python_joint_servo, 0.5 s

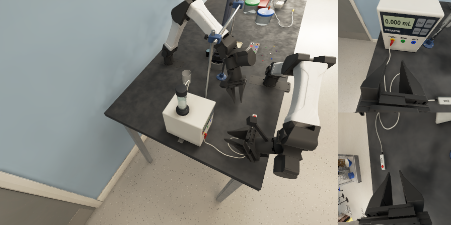R joints 70 27 95 25 101 -115, 305 169 877, 36 45 -82, 12 -89 -44, 24. L joints -5 48 65 72 36 74, 511 173 903, 1 -82 -58, -99 8 -13, 35. Camera 838 143 1479, -49 -32 -81, -42 90 -11
right.servo_j([1.222, 0.472, 1.653, 0.431, 1.755, -2.007])
right.gripper.move(0.024)
left.servo_j([-0.082, 0.840, 1.139, 1.263, 0.620, 1.284])
left.gripper.move(0.035)

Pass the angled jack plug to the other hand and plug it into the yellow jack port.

finish()
